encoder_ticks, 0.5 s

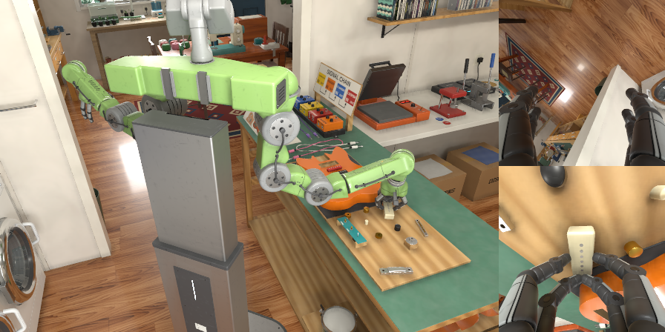R joints 53 -6 53 58 158 119 -15, 422 -522 44, 32 8 -94, -25 97 0, 30, tips 18 -23 146, 18 23 146, -18 4 146, -18 -6 146. L joints 77 37 50 35 163 123 62, 332 791 305, 49 23 -84, -87 19 -45, 126, tips 18 74 147, 18 -74 147, -18 -74 147, -18 74 147. Torso joints 789. Base. Camera -853 -570 966, 76 38 -52, 42 -91 -5
2652,1977,2652,2706,3841,3406,1881,30,18,-23,146,18,23,146,-18,4,146,-18,-6,146,2919,2468,2614,2450,3901,3444,2758,126,18,74,147,18,-74,147,-18,-74,147,-18,74,147,789,0,0,2048

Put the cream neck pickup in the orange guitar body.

2651,1971,2682,2712,3816,3448,1870,15,18,-15,144,18,12,143,-18,-5,142,-18,3,142,2919,2468,2614,2450,3901,3444,2758,126,18,74,147,18,-74,147,-18,-74,147,-18,74,147,789,0,0,2048
